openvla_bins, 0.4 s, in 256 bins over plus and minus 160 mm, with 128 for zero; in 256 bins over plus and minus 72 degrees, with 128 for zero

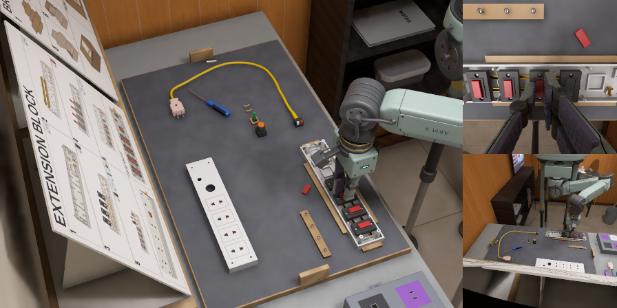R 233 72 1329, 2 65 76, -34 -71 61, 9. Base. Camera 1124, -2 -65 -76

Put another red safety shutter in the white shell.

128 128 127 128 128 128 51 128 128 128
